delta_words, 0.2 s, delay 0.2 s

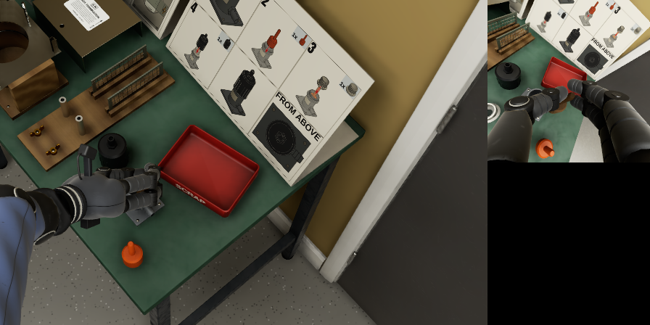R -75 1191 532, 56 63 55, 83 -41 -38, 0, tips 0 -13 176, 15 7 176, -15 13 179. Base. Camera 1376, 7 90 43, 100 -8 0

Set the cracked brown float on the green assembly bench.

R right 32 down 61 near 40 tipnear 2 cw 4 tipright 2 close 1t500505498i500500500m500494498 B500500500
